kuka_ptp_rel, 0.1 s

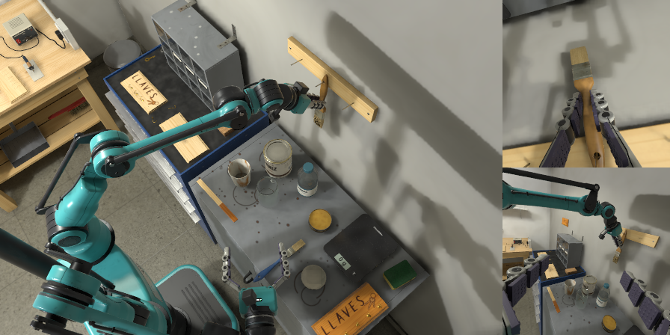R joints 54 3 121 86 110 91, 407 -289 520, 55 83 -7, 83 -56 -5, 116. L joints -18 43 86 -16 48 24, 849 -31 452, 70 -1 -71, 0 100 -1, 15. Torso joints 270. Camera 272 -596 1509, 23 43 -87, 79 -61 -9

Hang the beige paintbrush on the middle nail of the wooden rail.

L: PTP_REL {A1 0.03, A2 0.02, A3 -0.05, A4 0.05, A5 0.07, A6 -0.07}
L: GRIP(49.6)
